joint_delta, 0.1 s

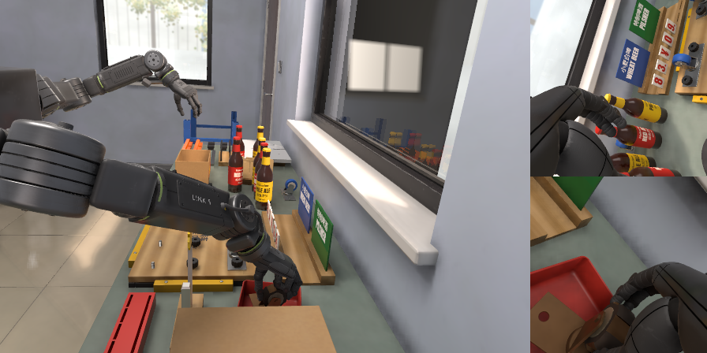R joints 92 29 -119 77 63 -38 60, 651 -143 82, -1 -2 -100, 99 16 -1, 42, tips 12 12 105, 20 67 105, 6 66 105, -9 36 47, -18 35 43. L joints 124 102 -99 100 98 -72 -42, 422 535 327, 22 23 -95, -83 56 -5, 50, tips 13 -8 105, 20 -71 106, 5 -71 105, -9 -34 56, -18 -33 50. Torso joints 697. Base. Camera 540 -720 519, 12 94 -31, 99 -11 6

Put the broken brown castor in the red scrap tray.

R464487499472466521518485t503530492i499484497m499484495r500500500l500500500 L500500500500500500500501t501500500m500500500r500500500l500500500 B500500500
